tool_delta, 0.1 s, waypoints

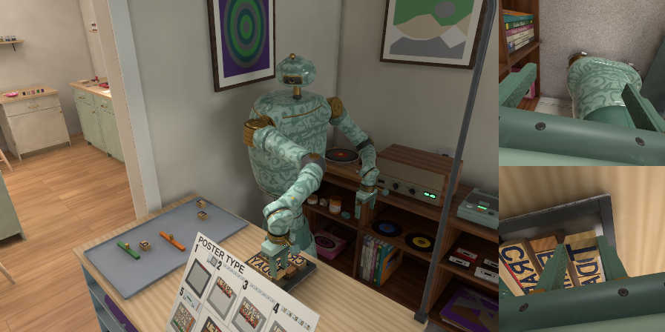R 63 785 886, 0 100 1, -72 0 -69, 39. L 524 949 1459, 0 100 0, -76 0 -65, 110. Base. Camera 1711, -2 42 91, 100 4 0

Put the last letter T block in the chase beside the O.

R502498513500500501491 L500500500 B500500500
